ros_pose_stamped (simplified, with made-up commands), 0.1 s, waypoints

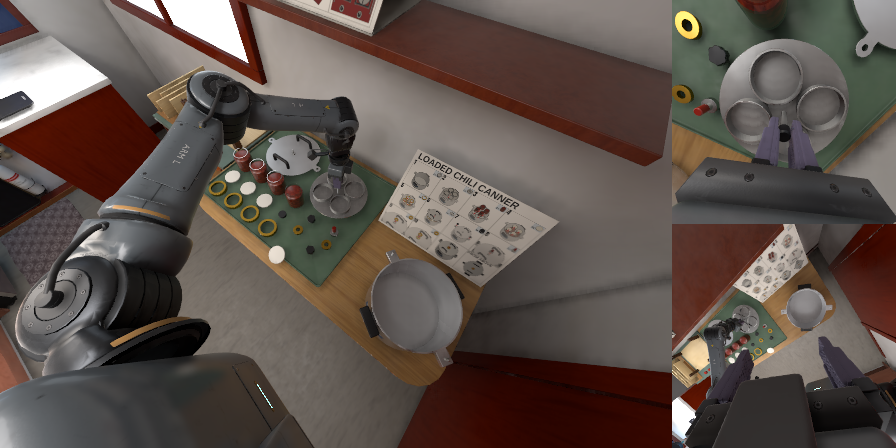R 450 -13 747, 16 11 -98, -31 -94 -16, 94. L 562 416 118, 0 1 -100, 86 51 1, 17. Base. Head 47 63. Camera 203 46 789, 31 33 -89, 73 -68 0
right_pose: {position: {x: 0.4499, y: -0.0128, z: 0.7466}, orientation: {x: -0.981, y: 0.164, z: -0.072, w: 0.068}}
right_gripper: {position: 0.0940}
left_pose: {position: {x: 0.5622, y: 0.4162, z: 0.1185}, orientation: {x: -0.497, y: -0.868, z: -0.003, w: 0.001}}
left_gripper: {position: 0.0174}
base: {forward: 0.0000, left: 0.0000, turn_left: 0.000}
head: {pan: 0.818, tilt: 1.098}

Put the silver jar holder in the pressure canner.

right_pose: {position: {x: 0.4496, y: -0.0122, z: 0.7459}, orientation: {x: -0.982, y: 0.160, z: -0.072, w: 0.068}}
left_pose: {position: {x: 0.5229, y: 0.3701, z: 0.1762}, orientation: {x: -0.531, y: -0.847, z: 0.001, w: 0.001}}
left_gripper: {position: 0.0000}
base: {forward: 0.0002, left: 0.0004, turn_left: -0.001}
head: {pan: 0.808, tilt: 1.099}
